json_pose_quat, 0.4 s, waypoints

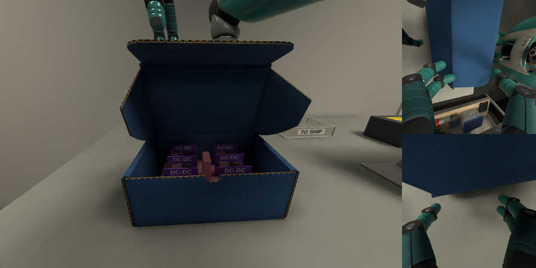R 557 -50 961, -25 0 -97, 5 100 -1, 106, tips 0 -62 145, 12 60 147, -12 61 147. L 447 53 1105, -37 -13 -92, -92 -7 38, 75, tips 0 51 145, 12 -50 147, -12 -33 142. Base. Head 0 22. Camera 198 2 1069, 93 0 -37, 0 -100 0
{"right": {"position": [0.557, -0.050, 0.961], "rotation": [0.125, -0.025, -0.992, 0.001], "gripper": 0.106, "thumb": [0.000, -0.062, 0.145], "index": [0.012, 0.060, 0.147], "middle": [-0.012, 0.061, 0.147]}, "left": {"position": [0.447, 0.053, 1.105], "rotation": [0.175, 0.724, -0.660, -0.092], "gripper": 0.075, "thumb": [0.000, 0.051, 0.145], "index": [0.012, -0.050, 0.147], "middle": [-0.012, -0.033, 0.142]}, "base": [0.000, 0.000, 0.000], "head": [0.000, 0.383]}

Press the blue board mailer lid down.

{"right": {"position": [0.560, -0.052, 0.960], "rotation": [0.126, -0.025, -0.992, 0.000], "middle": [-0.012, 0.060, 0.147]}, "left": {"position": [0.448, 0.046, 1.089], "rotation": [0.193, 0.713, -0.668, -0.092], "gripper": 0.100, "thumb": [0.000, 0.050, 0.146], "index": [0.012, -0.049, 0.147], "middle": [-0.012, -0.087, 0.134]}}
